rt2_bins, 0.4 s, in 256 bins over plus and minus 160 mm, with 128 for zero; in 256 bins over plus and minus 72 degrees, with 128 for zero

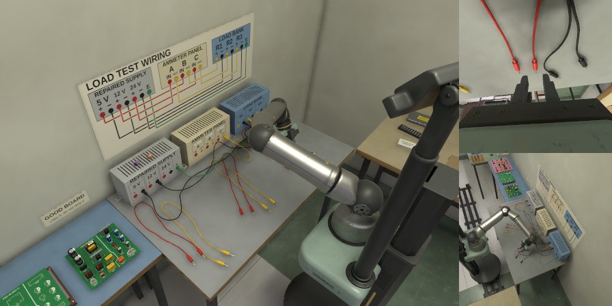R 433 -203 863, -50 5 -86, -11 -99 0, 26. Base. Camera -112 799 1868, 51 -54 -67, -73 -68 -1

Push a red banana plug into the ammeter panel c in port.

0 118 129 96 128 128 128 194 128 128 128
